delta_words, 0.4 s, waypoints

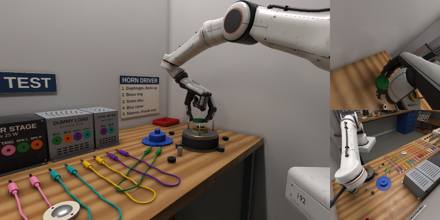R 163 158 858, 1 100 -2, 94 -2 -34, 51, tips 22 29 177, 34 101 178, 9 102 178, -15 60 80, -31 59 72. Base. Camera 1038, 0 14 99, 100 0 0

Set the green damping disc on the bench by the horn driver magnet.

R right 2 down 54 away 9 tipaway 1 close 15t500509498i499495499m500495499r500500500l501500500 B500500500
